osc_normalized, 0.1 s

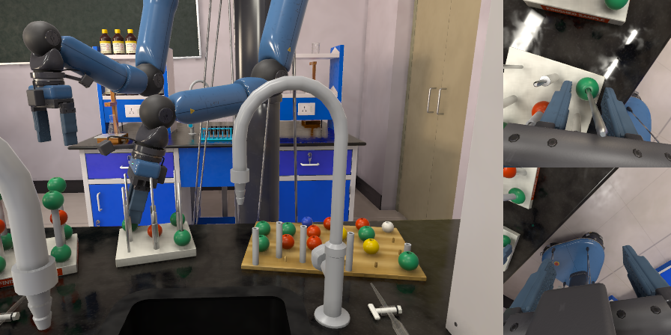R 488 -251 1002, 0 0 -100, -10 -99 0, 94. L 509 -17 855, 23 -20 -95, -66 -75 0, 42. Base. Camera 1067 521 1135, -88 -40 -24, -41 91 -1

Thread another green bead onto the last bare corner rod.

[0.000, 0.000, 0.000, 0.000, 0.000, 0.000, -1.00, -0.004, 0.002, 0.139, 0.000, 0.000, 0.000, 0.11, 0.000, 0.000, 0.000]
